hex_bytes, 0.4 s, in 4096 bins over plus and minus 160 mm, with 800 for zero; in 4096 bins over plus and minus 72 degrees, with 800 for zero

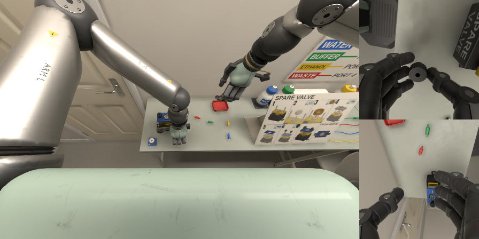R 175 365 346, -24 95 20, -3 19 -98, 44, tips 0 -32 145, 23 30 146, 0 30 146, -23 30 146. L -8 602 236, -1 100 0, -12 0 99, 22, tips 0 19 145, 23 -15 146, 0 -21 147, -23 -14 146. Base. Head 0 60. Camera 679, 0 87 50, 100 0 0

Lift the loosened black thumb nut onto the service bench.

7FF7FF801800800800A508008008008008008008008008008008008008027F8A03806807891F1F8007CA7ED8008227FA8008247F48008237FA800800800800800
